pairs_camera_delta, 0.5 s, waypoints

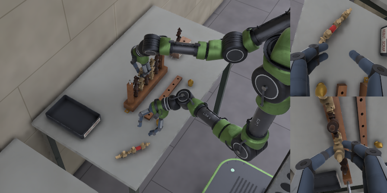R -21 -116 1764, 2 62 78, 74 51 -43, 11, tips 0 -14 144, 12 14 145, -12 13 145. L 4 144 1673, -50 77 40, -82 -57 4, 44, tips 0 31 146, 12 -30 147, -12 -30 146. Base. Camera 1481, 0 -62 -78

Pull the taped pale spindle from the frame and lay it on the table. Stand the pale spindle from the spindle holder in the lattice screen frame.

R: position x=+0 y=+2 z=+3 rotation rx=+0.0 ry=-0.4 rz=-0.6 grip=-11 thumb thumb_x=+0 thumb_y=+24 thumb_z=-12 index index_x=+0 index_y=-25 index_z=-13 middle middle_x=+0 middle_y=-22 middle_z=-11 | L: position x=-3 y=-35 z=+24 rotation rx=+31.3 ry=+6.1 rz=-26.2 grip=-1 thumb thumb_x=+0 thumb_y=+0 thumb_z=-1 index index_x=+0 index_y=+0 index_z=+0 middle middle_x=+0 middle_y=+0 middle_z=+0 | base forward=+0 left=+0 turn_left=+0.0
